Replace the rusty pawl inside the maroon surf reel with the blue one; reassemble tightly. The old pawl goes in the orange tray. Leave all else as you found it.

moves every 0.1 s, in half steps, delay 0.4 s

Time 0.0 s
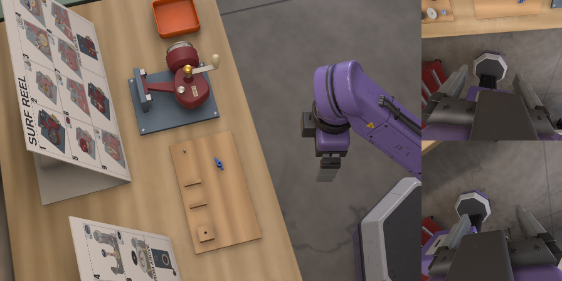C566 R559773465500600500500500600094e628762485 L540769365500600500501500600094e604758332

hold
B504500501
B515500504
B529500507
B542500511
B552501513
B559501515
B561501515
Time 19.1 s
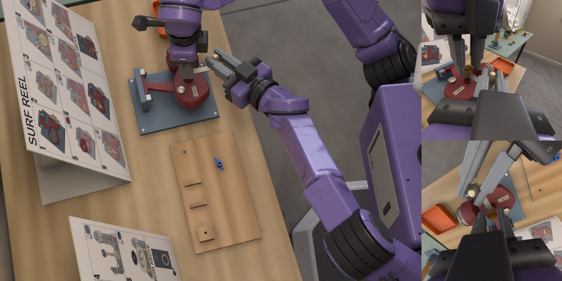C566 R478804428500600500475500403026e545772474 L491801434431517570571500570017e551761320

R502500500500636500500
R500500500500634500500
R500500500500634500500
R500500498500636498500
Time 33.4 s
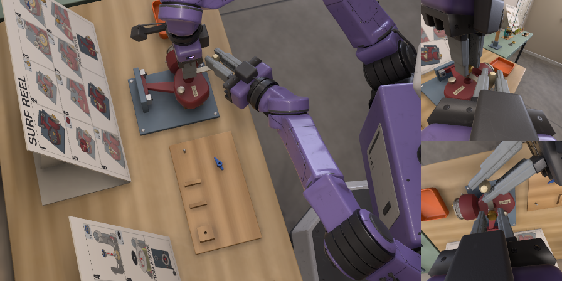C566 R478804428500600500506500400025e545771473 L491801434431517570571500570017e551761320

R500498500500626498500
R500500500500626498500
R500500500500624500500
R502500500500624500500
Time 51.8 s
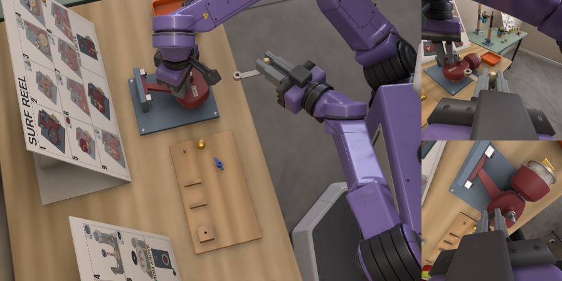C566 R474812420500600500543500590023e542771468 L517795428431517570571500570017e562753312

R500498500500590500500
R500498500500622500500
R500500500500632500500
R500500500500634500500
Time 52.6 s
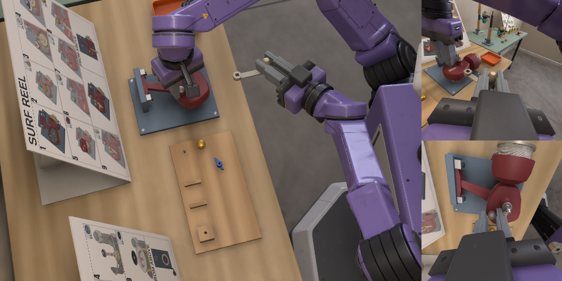C566 R474812420500600501593500537020e541771468 L517795428431517570571500570017e562753312

R500500500500634502500
R500500500500634500500
R500500500500634500500
R500500500500636500500
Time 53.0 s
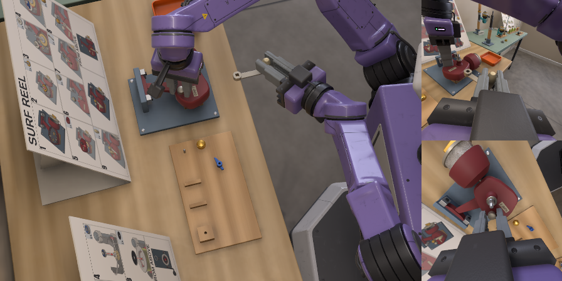C566 R474812420501600500594500465020e541771468 L517795428431517570571500570017e562753312

R500500500500636500500
R500500500500636500500
R500500500500634500500
R500500498500634500500
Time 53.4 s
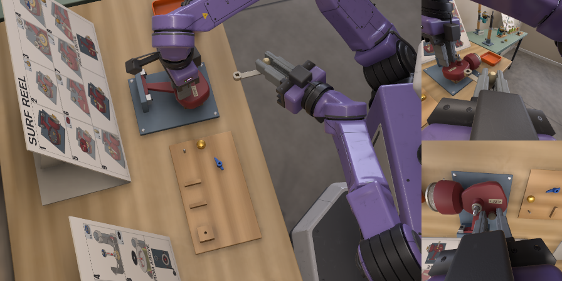C566 R474812420500600500528500404020e541772468 L517795428431517570571500570017e562753312

R502500498500634500500
R502500500500636500500
R500498500500636500500
R500498500500636500500
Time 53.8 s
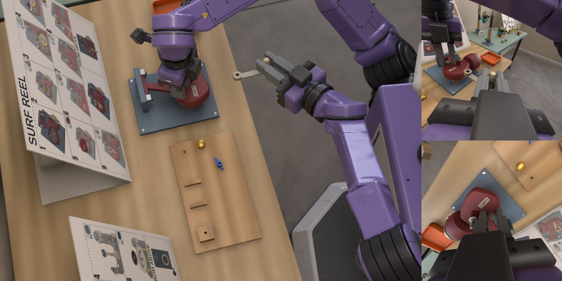C566 R474812420500600500448500415020e541772469 L517795428431517570571500570017e562753312

R500498500500636500500
R500500500500634500500
R500500500500634500500
R500500500500634498500
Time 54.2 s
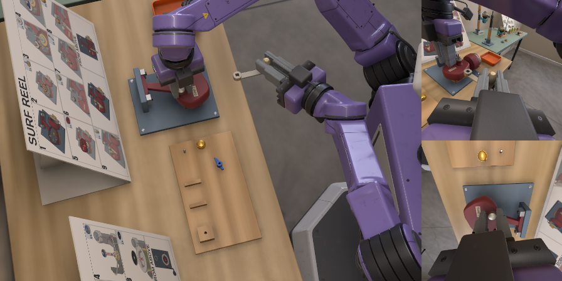C566 R474812420500600500402500481020e541772469 L517795428431517570571500570017e562753312

R500500500498628500500
R500500500500590500500
R500500500500546500500
hold
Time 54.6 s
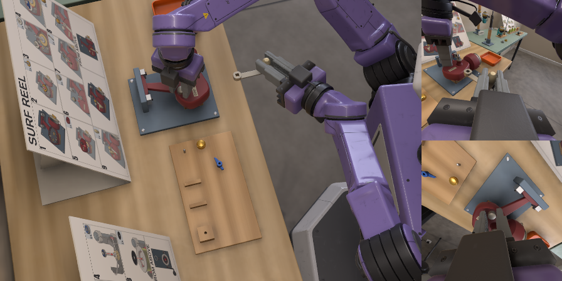C566 R474812420500600500420500560020e541773469 L517795428431517570571500570017e562753312

hold
hold
R502500500500498500479
hold
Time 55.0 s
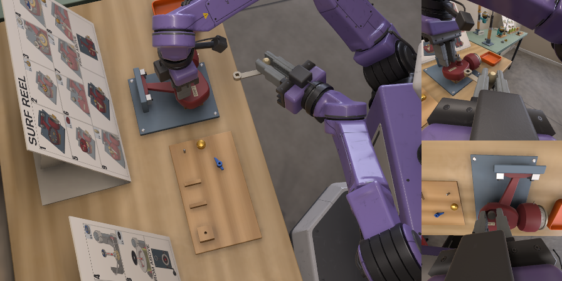C566 R474812420500600500458500591020e540773469 L517795428431517570571500570017e562753312

R500500500
hold
R500500500500494500500
R500500500500454500500
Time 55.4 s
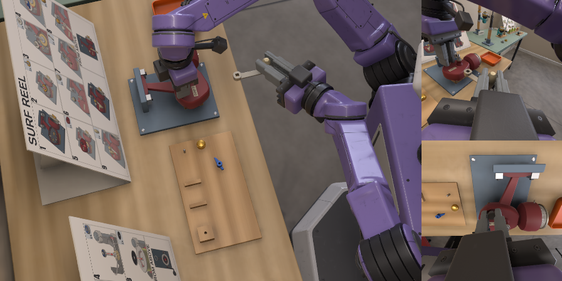C566 R474812420500600500458500591014e540773469 L516795428431517570571500570017e562753312

R500500500500410500500
R500500500500378500500
R500500500500368500500
R500500500500366500500
R500500500500364500500
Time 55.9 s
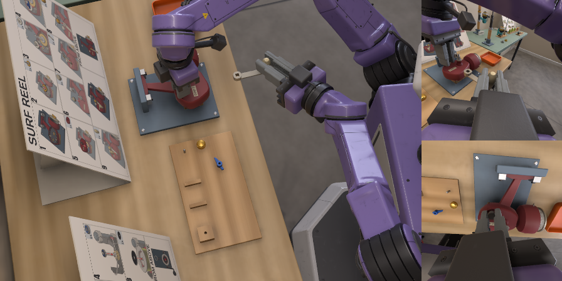C566 R474812420500600500438500578014e540773469 L517795428431517570571500570017e562753312

R500500500500364500500
R500500500500364500500
R500500500500366500500
R500500500500366500500
